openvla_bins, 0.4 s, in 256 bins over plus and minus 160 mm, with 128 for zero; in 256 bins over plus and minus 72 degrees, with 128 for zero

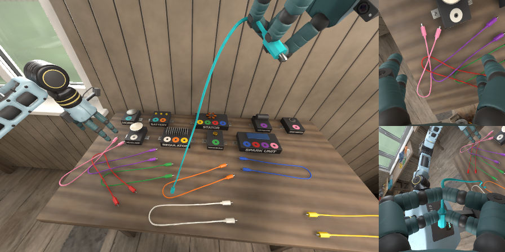R 72 -106 171, -84 47 28, 35 8 93, 0, tips 19 -4 107, 19 5 107, -19 11 107, -19 -11 107. L -340 11 530, 7 62 78, 91 29 -31, 112, tips 19 66 131, 19 -66 131, -19 -66 131, -19 66 131. Base. Camera 529, 0 -74 -68

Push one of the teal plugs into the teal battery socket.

98 136 120 122 121 122 0 128 128 128 128 128 128 128 128 128 128 128 128 128 128 128 128 128 128 255 128 128 128 128 128 128 128 128 128 128 128 128 128 128 128
